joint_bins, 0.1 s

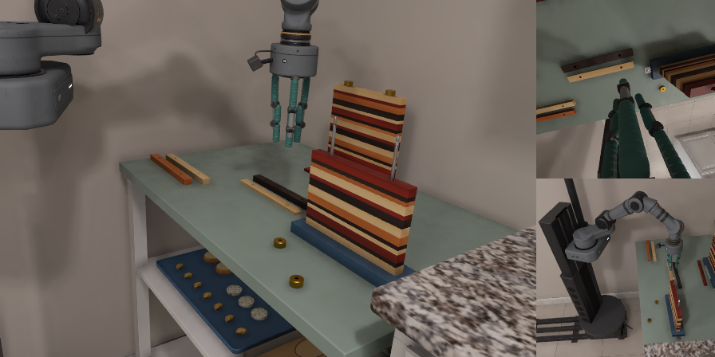R joints -45 52 48 79 -17 63 -75, 608 58 175, -1 0 -100, 78 -63 -1, 38. Torso joints 838. Base. Camera 312 -924 442, 24 91 -34, 97 -23 5

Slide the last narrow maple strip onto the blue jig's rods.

121 130 135 132 132 115 138 77 128 128 128 128
